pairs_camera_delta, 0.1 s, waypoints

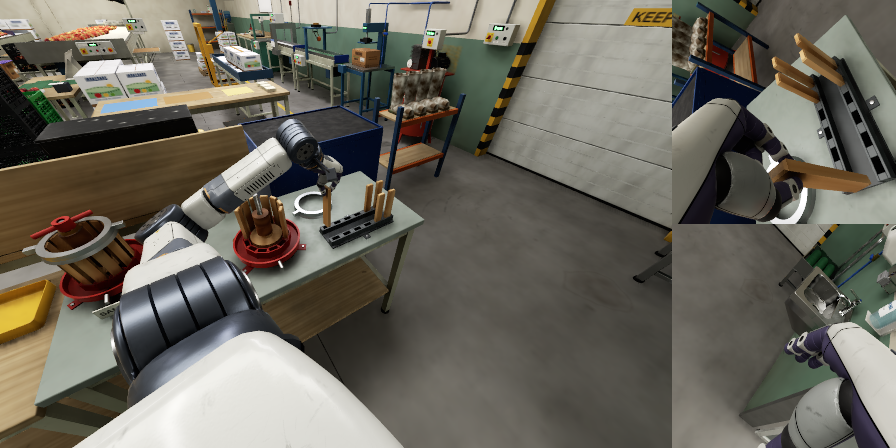R 612 156 -22, 0 74 68, 76 -44 48, 96, tips 15 -12 123, 21 106 124, 4 106 125, -13 107 122, -28 104 102. L -28 -100 708, -16 59 79, -74 45 -49, 0, tips 16 -36 124, 17 -58 125, 7 -45 63, -10 -43 56, -22 -42 51. Head 50 43. Camera 649, 0 -74 -68

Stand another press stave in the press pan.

R: position x=+0 y=+0 z=+0 rotation rx=-0.1 ry=-0.1 rz=-0.2 | L: position x=-15 y=+2 z=-6 rotation rx=+0.0 ry=+4.0 rz=+3.8 grip=+1 thumb thumb_x=+2 thumb_y=-15 thumb_z=-5 index index_x=+2 index_y=+14 index_z=-6 middle middle_x=+0 middle_y=+0 middle_z=+0 ring ring_x=+0 ring_y=+0 ring_z=+0 little little_x=+1 little_y=+1 little_z=+0 | head pan=-0.1 tilt=+0.0
